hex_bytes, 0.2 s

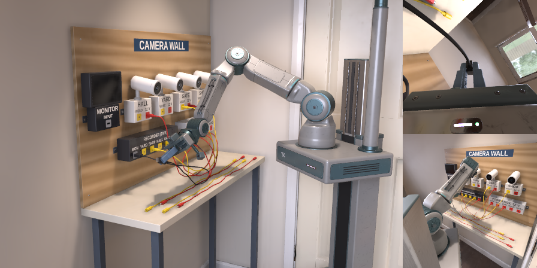R -136 379 1469, -55 38 -74, 59 -45 -67, 11. Base. Camera 542, 0 19 98, 100 0 0

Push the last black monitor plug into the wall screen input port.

71C8658207F16FA96BFFF800800800
